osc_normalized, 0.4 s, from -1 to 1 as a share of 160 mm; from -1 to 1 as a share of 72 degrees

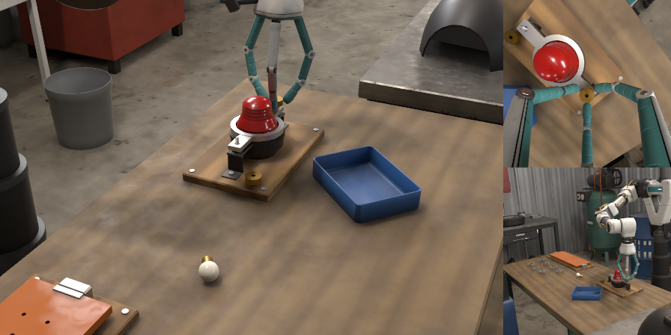R 499 186 79, -1 -6 -100, -25 97 -6, 31, tips 0 -22 199, 19 11 199, -19 11 199. Camera 892 -820 577, -34 79 -51, 92 39 -1

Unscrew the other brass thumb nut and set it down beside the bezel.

[0.003, 0.002, 0.003, 0.001, -0.003, 0.000, 0.71, 0.000, 0.021, 0.000, -0.021, -0.009, 0.001, 0.025, -0.011, 0.000]
